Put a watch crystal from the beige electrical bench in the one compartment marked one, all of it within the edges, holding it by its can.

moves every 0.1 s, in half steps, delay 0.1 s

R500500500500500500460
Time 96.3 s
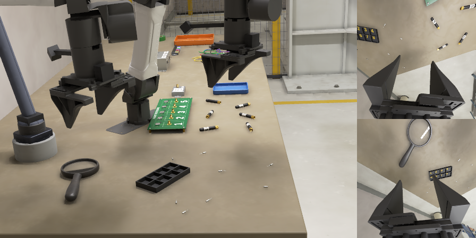C520 R449587481497600500562502579075 L520586536499600500562500578075

R503502503500502500460
R507506506500504500460
R518514511500510500481
R531522523499516498500
R548534538499524498500
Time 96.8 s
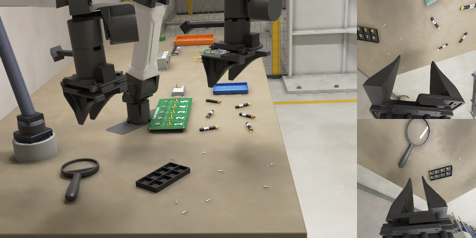C520 R451588482497600500564502577026 L520586536499600500562500578075

R565546553499528498500
R579556561499532498500
R586564567499532496500
R589568570499534496500
R590570574499534496500
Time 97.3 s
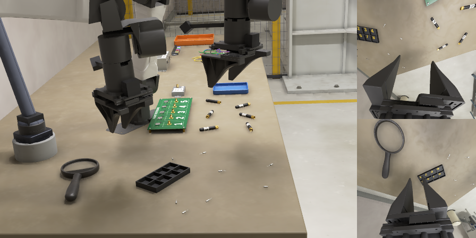C520 R465598494499600499579502561026 L520586536499600500562500578075

R590570572499534498500
R585570569499532498500
R577568560499530498500
R563560550499528496500
R546550535499522496500
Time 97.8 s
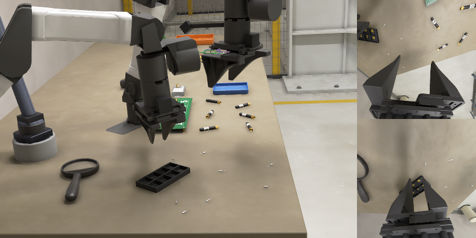C520 R483613508499600499591501540026 L520586536499600500562500578075

R533540525499516496500
R521530514499510498500
R512524508
R507516504
R505510503
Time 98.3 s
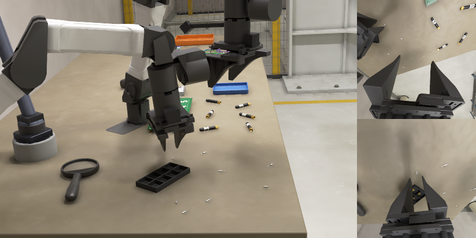C520 R488618512501600498595500531026 L520586536499600500562500578075

hold
hold
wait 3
R499516502499502502487
R501522502
R502522507500502500500
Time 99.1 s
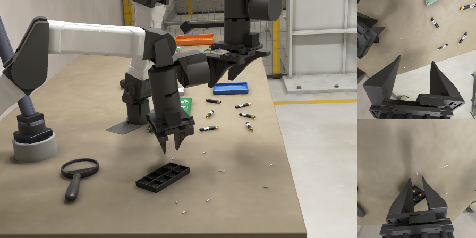C520 R489619512501600498595499531014 L520586536499600500562500578075

R502520507499502498500
R503522503
R500520500
R502514501500502500500
R499514504
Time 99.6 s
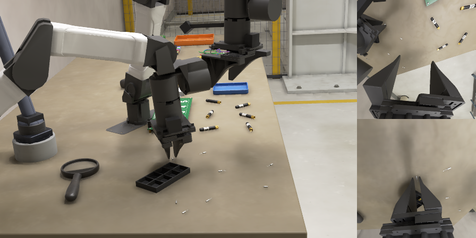C520 R489623512502600498596498530013 L520586536499600500562500578075

R499514504
R498516499
hold
hold
R498518499
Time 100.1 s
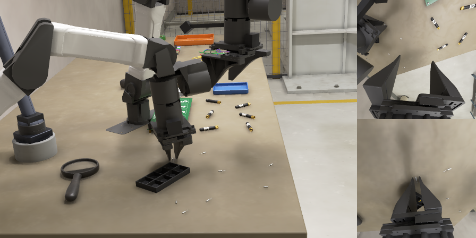C520 R489624512503600498596498529013 L520586536499600500562500578075

R498518501499500502497
R497518503
R498520499499500502497
hold
R499520504499500502497
hold
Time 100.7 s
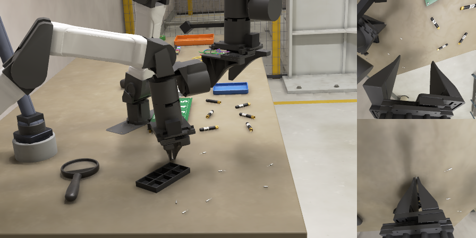C520 R489624512503600499596498529006 L520586536499600500562500578075

R502516501
R502504501
R501490504
R499468502501500498500
R502446501502500494500
R501442504502500492500
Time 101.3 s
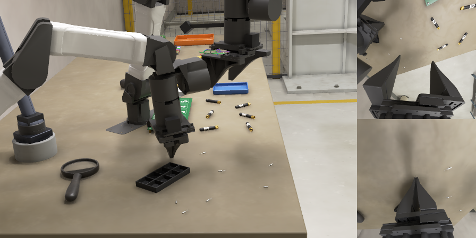C520 R489622512502600498596499529002 L520586536499600500562500578075

R505444503503500490500
R503460503
hold
R502484501501500496500
hold
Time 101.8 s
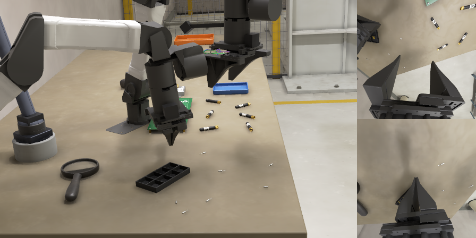C520 R489615512505600499596496529002 L520586536499600500562500578075

R501488504
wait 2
R499490496501496498500
R495486488500492500500
R488482476502482501500
R481478455501474502500
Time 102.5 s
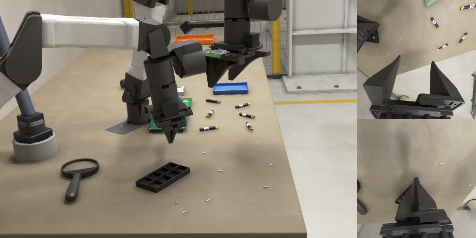C520 R489614512506600500595495531002 L520586536499600500562500578075

R471478430501466502500
R466480412501462502500
R458492404503458505500
R456504403503456505500
R461512415503456505500
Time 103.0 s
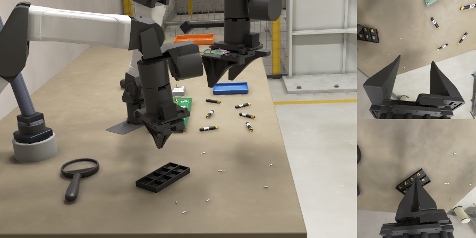C520 R483611498503600502585496552002 L520586536499600500562500578075

R467516429503456505500
R480518453503460503500
R486520469503464503500
R492516483502472501500
R498514493502480501500
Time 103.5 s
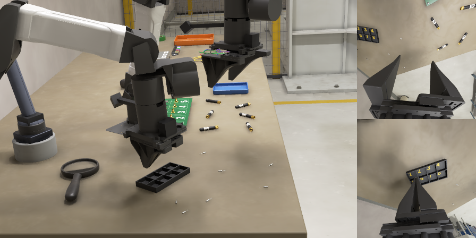C520 R477615484499600504565498576002 L520586536499600500562500578075

R497514495
hold
hold
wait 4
R499512498
R497518497
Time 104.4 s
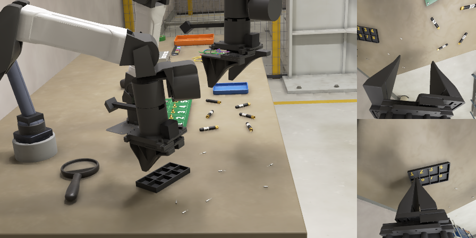C520 R476616483499600504559497581002 L520586536499600500562500578075

R495522495
R493522494501500502500
R495520495
R499518498
R500516500
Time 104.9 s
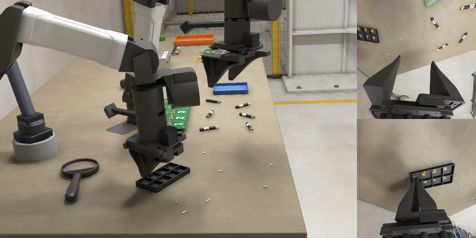C520 R476619482498600504559498581002 L520586536499600500562500578075

R500516500
R499518498
R499520496
R498520499
R498518499
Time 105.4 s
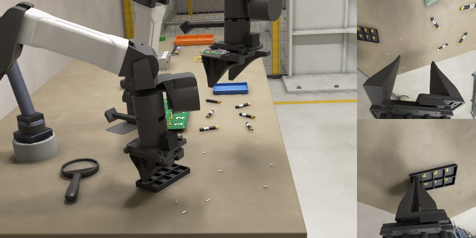C520 R476622482498600504559497581002 L520586536499600500562500578075

hold
hold
R498510499501500502507
hold
hold
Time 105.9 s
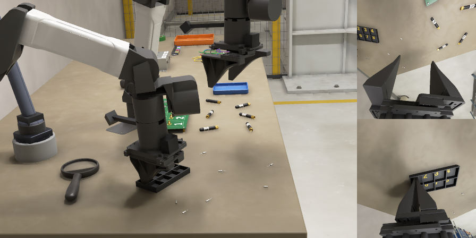C520 R476623482498600505559497581008 L520586536499600500562500578075

hold
R499510498
R499506498
R499498498
R499482498
R497462497
R493438496
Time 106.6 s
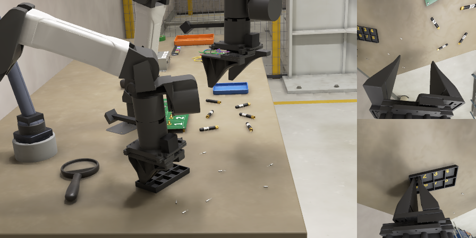C520 R476622482498600505559497581008 L520586536499600500562500578075

R485418496500500500540
R476404496501500498540
R469404494499500498540
R469420494499500498540
R472442495501500498525
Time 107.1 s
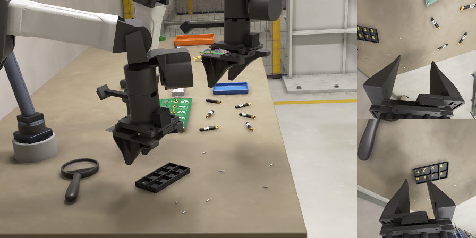C520 R472607482497600505559498581050 L520586536499600500562500578075

R484464498
R492480498
hold
hold
hold
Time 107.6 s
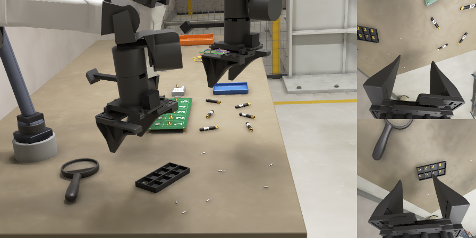C520 R469600481497600505559498581075 L520586536499600500562500578075

hold
hold
hold
hold
hold
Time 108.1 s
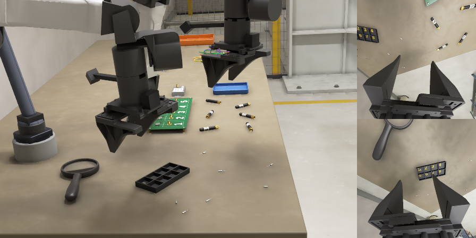C520 R468600481497600505559498581075 L520586536499600500562500578075

hold
hold
hold
hold
hold
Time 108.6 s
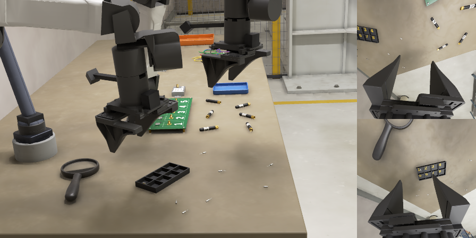C520 R468600481497600505559498581075 L520586536499600500562500578075

done
